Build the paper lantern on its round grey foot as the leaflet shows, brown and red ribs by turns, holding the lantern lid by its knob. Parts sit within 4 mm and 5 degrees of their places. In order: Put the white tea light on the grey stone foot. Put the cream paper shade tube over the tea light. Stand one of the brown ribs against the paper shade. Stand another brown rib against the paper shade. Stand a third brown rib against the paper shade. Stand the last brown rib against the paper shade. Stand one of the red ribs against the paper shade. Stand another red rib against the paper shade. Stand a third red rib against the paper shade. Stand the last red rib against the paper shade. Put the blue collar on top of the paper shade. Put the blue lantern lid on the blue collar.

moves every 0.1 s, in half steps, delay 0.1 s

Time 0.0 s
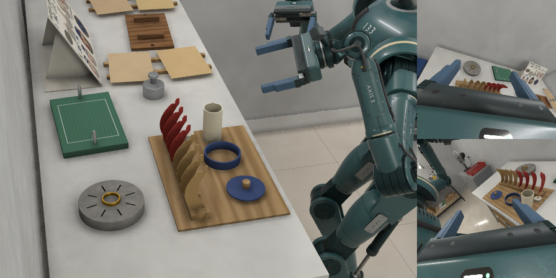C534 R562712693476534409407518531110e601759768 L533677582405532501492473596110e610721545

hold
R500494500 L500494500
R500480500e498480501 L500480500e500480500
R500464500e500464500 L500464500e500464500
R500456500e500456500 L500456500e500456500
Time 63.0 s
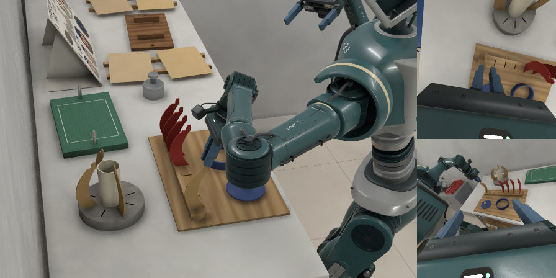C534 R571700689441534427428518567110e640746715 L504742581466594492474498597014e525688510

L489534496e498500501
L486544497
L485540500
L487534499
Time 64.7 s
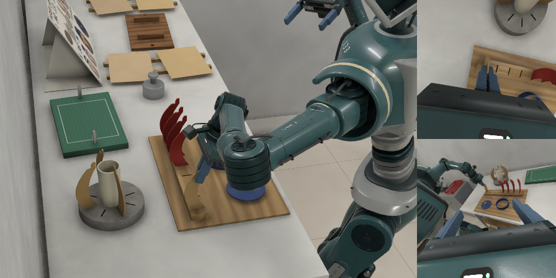C534 R571700689441534427428518567110e640746715 L499756580467594492474499597003e524691511

L498462501500502500500
L494456502500508500500
L479460507500534500500
L464468511500562500500
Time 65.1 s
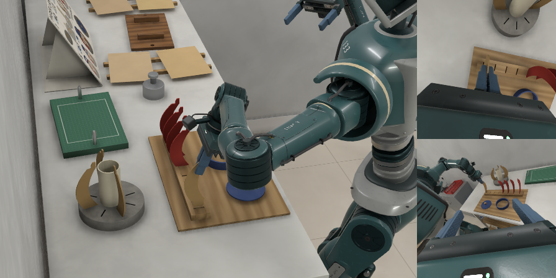C534 R571700689441534427428518567110e640746715 L499748580466594493477499597003e525689510

L456484515500578500500
L453496518502584499500
L453500518502586499500
L453500518500588500500
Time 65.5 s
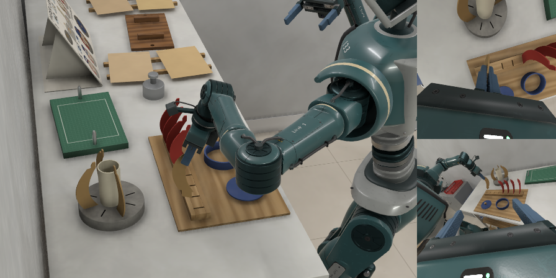C534 R571700689441534427428518567110e640746715 L490744583468594511531499595003e530688506

L455500517500588500500
L457500516500588500500
L456500515500588500500e473496523
Re504498498 L457500512500588500500e466492532
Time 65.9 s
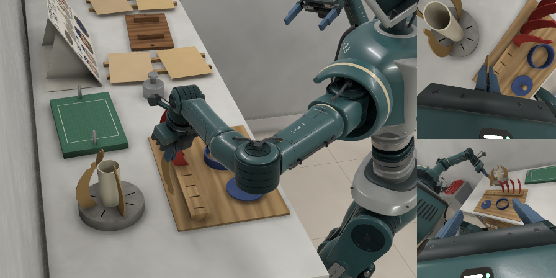C534 R571700689441534427428518567110e640746715 L480743587482594529583499556003e528689507

L457500512501588502500
L457500512501588502500
L458500509500588500500
L457498507502588499500
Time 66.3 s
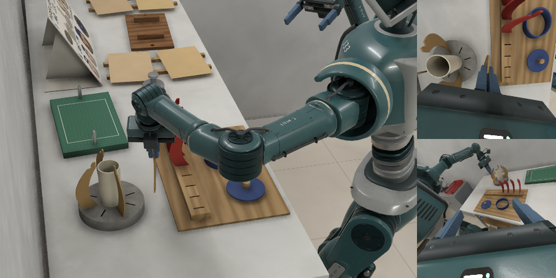C534 R571700689441534427428518567110e640745715 L470743590503594534600500492003e520688516

L457500507503588501500
L455500506501584502500
Re501500502 L460506504501574502500e462498588
L468510503501560502500
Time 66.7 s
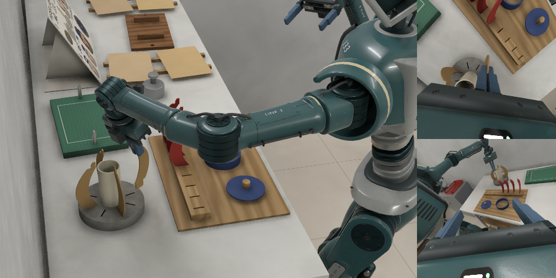C534 R571700689441534427428518567110e640745715 L460743591523594526574501433003e509689534

L481516502501536502500
L493522499498514501500
hold
L500504500
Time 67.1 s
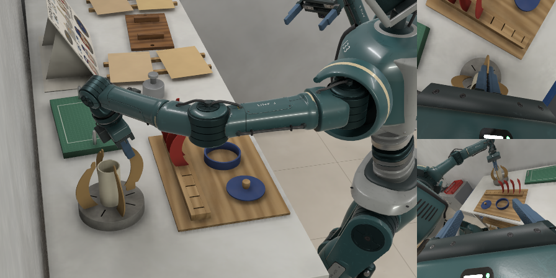C534 R571700689441534427428518567110e640745715 L456747592529594518551501414003e505690545

L500500500
hold
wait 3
L500502500
L497504499502500499500
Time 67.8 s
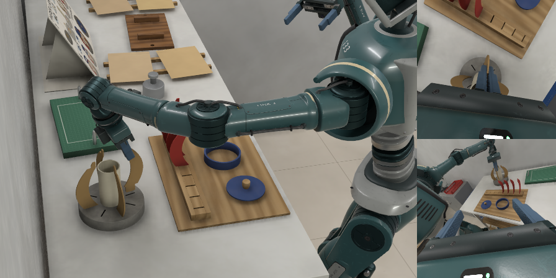C534 R571700689441534427428518567110e640745715 L456747592529594518551501414003e505690545

L497508497
L497510499
L500512500
L500510500
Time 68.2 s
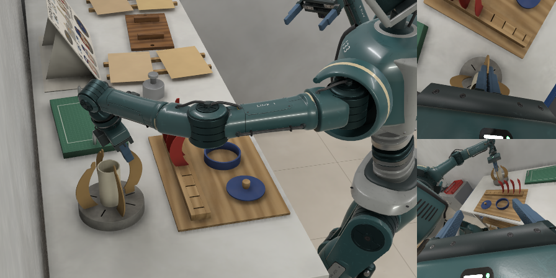C534 R571700689441534427428518567110e640745715 L455748591529594518551501414003e505691546

L500510500
L500510500
L500510500
L500510500
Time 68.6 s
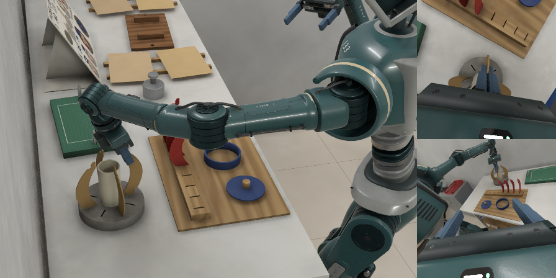C534 R571700689441534427428518567110e640745715 L455751592529594518551501414003e505692546

L500510500
L500512500
L500512500
L500510500
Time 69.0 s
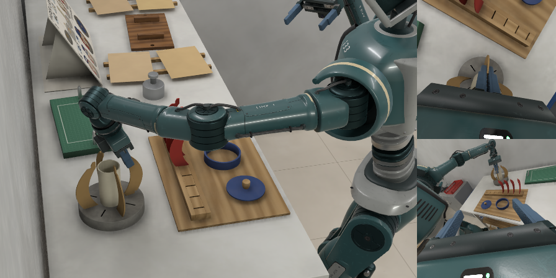C534 R571700689441534427428518567110e640745715 L455753591529594518551501414003e505693546

L500506500
hold
hold
L500502500500500500511
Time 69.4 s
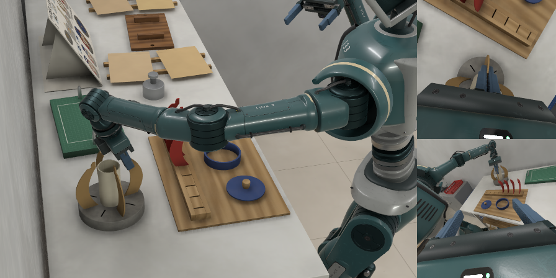C534 R571700689441534427428518567110e640745715 L455754591529594518551501414003e505694546

hold
hold
hold
hold
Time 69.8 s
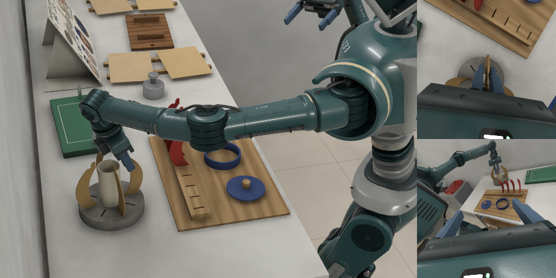C534 R571700689441534427428518567110e640745715 L455755592529594518551501414014e505694546

hold
L497488499
L495472498
L491448495
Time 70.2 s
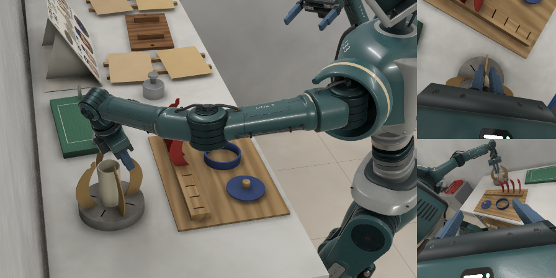C534 R571700689441534427428518567110e640745715 L455753591529594518551501414014e505693546

L491432495500496500500
L503436507500474500500
L518454523500450500500
L532476534500430500500
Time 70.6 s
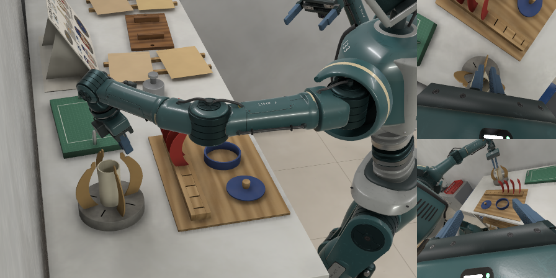C534 R571700689441534427428518567110e640745715 L455740592526594522562501422014e506688544

L540492542501418497500
Re501500502 L543500545501414497500e526492439
Re494504501 L542502543502414499500
L542502541502414499500
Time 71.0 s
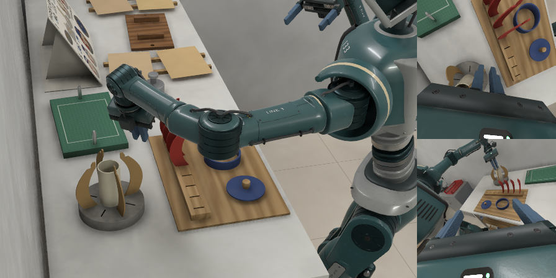C534 R571700689441534427428518567110e640745715 L464738601509593534596501472014e511687530

L539502540504414498500
L537502536504418500500
L537502534503420501500
L537502534503420501500
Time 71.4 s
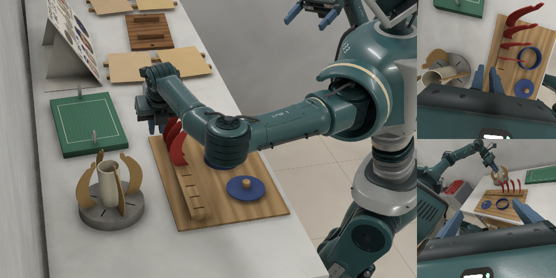C534 R571700689441534427428518567110e639746715 L472738610486592536594501535014e514686524

L538500532503420501500e486484528
L537500530503418501500
L539500531501416502500
L542502532501416502500
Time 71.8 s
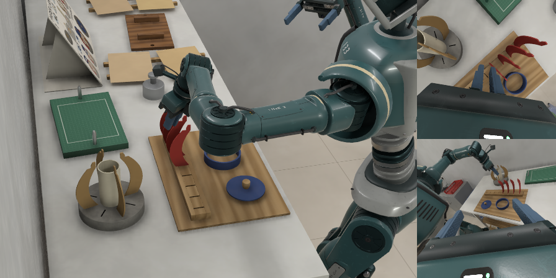C534 R571700689441534427428518567110e639746716 L481738617467592523557500582014e512683529

L542502532502414504500
L540500528502414504500
L540502526502422504500
L530508520501440502500
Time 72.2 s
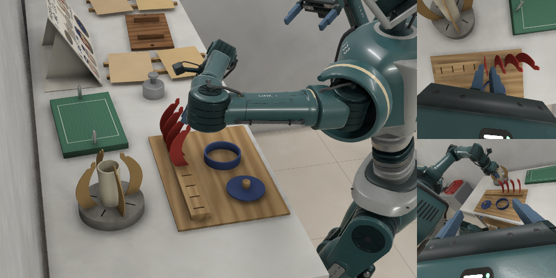C534 R571700689441534427428518567110e639746716 L490739624458591499496499600014e505682548

L513516510500466500500
L501518502500486500500e498500516
L497510499
hold
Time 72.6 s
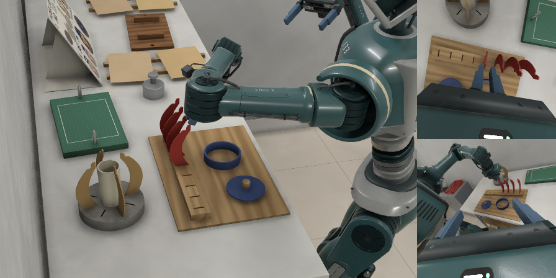C534 R571699689441534427428518567110e639746715 L493742626459590489474499596014e503683558

L500500500500500500500
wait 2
L497508499502500499506
L494520496
L487534495
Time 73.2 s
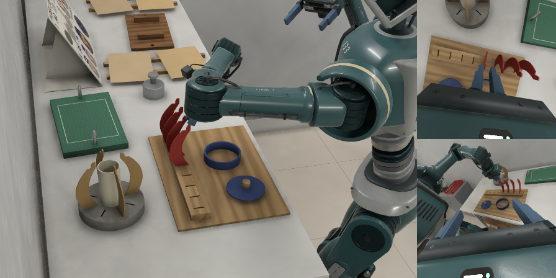C534 R571700689441534427428518567110e640746715 L492742626459591490474499596018e503683558

L481542495
L481542497
L486532497
L490524498
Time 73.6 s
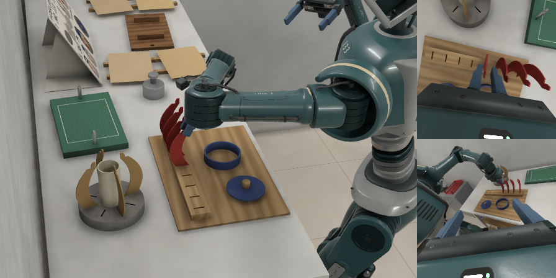C534 R571700689441534427428518567110e640746715 L489751625459591490473499596020e503687557

L492518497
L496510500
hold
hold
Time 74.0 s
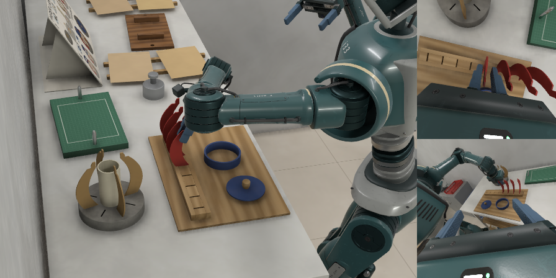C534 R571700689441534427428518567110e640746715 L487755624459591490473499596020e503689557

hold
L500500500500500500480
hold
hold
hold
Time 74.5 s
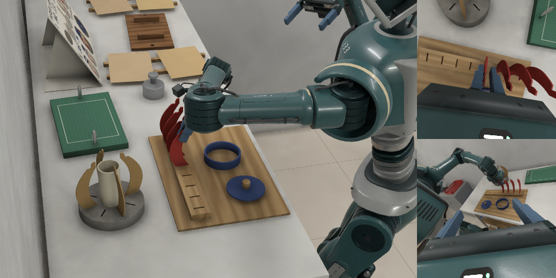C534 R571700689441534427428518567110e640746715 L487755625459591490473498596010e503689557

hold
hold
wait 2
L500488500
L500476500
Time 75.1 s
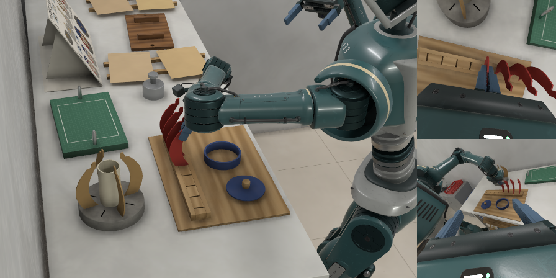C534 R571700689441534427428518567110e640746715 L487755625459591490473499596003e503689557

L499464498
L493456499500502500500
L467458495500508500500
L436468488500516500500
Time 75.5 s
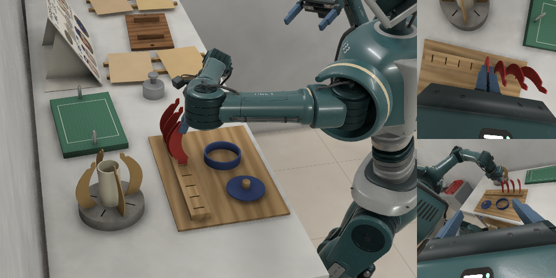C534 R571700689441534427428518567110e640746715 L487747624459591491474498597003e503686556

L410482484500522500500
L394494482500526500500e505494472
L385500482501530502500e505496476
L385500482501530502500
